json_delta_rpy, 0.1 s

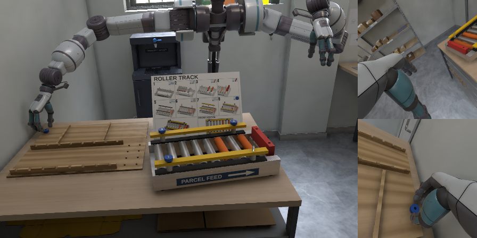R 459 -917 894, 2 1 -100, 86 -51 1, 35, tips 21 31 153, 33 86 154, 9 86 154. L 525 378 1180, 0 0 -100, -100 0 0, 119, tips 21 14 152, 30 -130 154, 6 -130 154. Base. Camera 1812 -272 1512, -91 1 -42, 4 100 -5

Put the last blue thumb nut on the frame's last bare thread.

{"right": {"position": {"x": 0.0, "y": -0.1, "z": -4.8}}}
